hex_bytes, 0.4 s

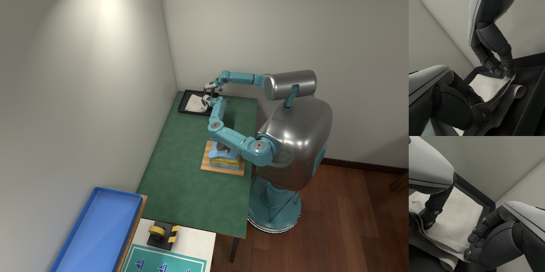R -25 1146 1290, -9 100 -2, -92 -7 38, 9, tips 15 36 124, 21 60 125, 4 60 125. L -42 1153 1205, -17 93 33, 68 35 -64, 0, tips 14 -37 125, 21 -51 126, 4 -54 125. Base. Camera 1195, -4 78 62, 100 5 0

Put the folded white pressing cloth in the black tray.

7FC7CA803800800800C1F8027E07FE8008208008008328037FF8467E97727FB7ECE297FE8498007FE7C17EF7FF7C47FE800800800
